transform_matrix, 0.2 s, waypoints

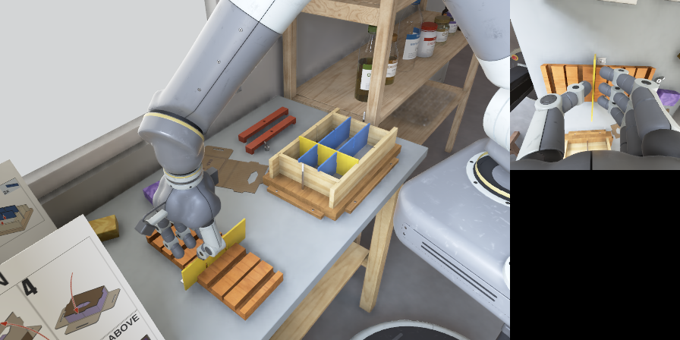R 373 428 114, 9 2 -100, 96 26 9, 12, tips 0 -19 176, 30 16 178, 0 17 178, -30 17 178. Camera -114 569 675, 67 -39 -62, -55 -84 -6
matrix: -0.265 0.960 0.091 0.373 0.964 0.264 0.017 0.428 -0.008 0.092 -0.996 0.114; gripper: 0.012; thumb: 0.000 -0.019 0.176; index: 0.030 0.016 0.178; middle: 0.000 0.017 0.178; ring: -0.030 0.017 0.178

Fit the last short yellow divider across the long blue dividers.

matrix: -0.268 0.959 0.091 0.372 0.963 0.267 0.025 0.427 -0.001 0.095 -0.996 0.111; thumb: 0.000 -0.018 0.176; ring: -0.030 0.016 0.178
